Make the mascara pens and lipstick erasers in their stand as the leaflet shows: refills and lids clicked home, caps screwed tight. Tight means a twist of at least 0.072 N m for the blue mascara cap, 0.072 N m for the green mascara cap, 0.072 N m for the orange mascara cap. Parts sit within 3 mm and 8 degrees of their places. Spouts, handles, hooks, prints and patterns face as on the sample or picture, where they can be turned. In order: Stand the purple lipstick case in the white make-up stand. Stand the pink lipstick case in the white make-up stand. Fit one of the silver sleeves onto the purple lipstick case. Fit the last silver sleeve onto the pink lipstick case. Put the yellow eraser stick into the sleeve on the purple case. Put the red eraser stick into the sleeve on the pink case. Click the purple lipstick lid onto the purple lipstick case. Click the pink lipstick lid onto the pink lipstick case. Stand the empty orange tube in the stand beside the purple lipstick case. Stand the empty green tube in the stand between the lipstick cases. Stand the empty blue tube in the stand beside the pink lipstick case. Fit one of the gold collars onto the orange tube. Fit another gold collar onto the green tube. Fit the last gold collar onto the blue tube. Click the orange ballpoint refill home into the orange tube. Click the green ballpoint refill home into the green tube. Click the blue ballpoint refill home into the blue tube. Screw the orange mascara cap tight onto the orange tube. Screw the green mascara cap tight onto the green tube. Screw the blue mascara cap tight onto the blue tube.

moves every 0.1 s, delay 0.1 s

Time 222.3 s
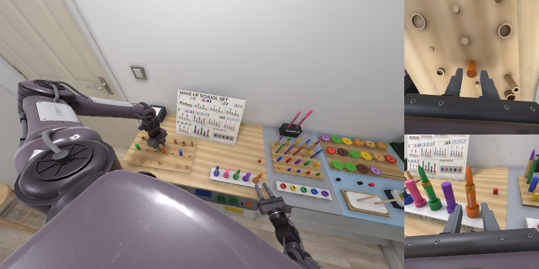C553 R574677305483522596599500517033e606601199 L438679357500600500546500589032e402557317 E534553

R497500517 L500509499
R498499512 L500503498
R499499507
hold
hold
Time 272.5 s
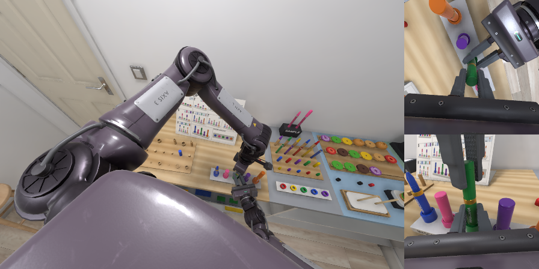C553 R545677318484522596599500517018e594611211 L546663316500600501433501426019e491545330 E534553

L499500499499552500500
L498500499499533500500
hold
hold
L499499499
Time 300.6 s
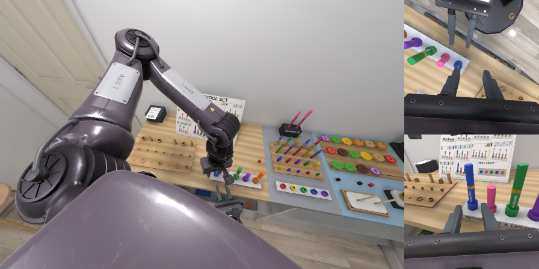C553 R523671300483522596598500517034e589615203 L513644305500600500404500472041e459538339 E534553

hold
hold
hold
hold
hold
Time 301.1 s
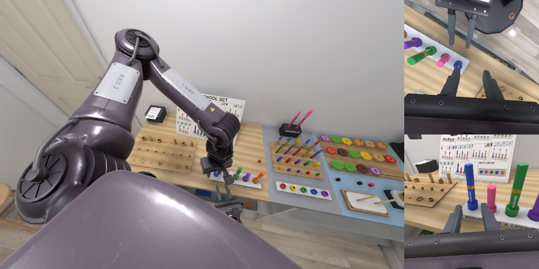C553 R523671300483522596598500517034e589615203 L513644305500600500404500473041e459538339 E534553

done
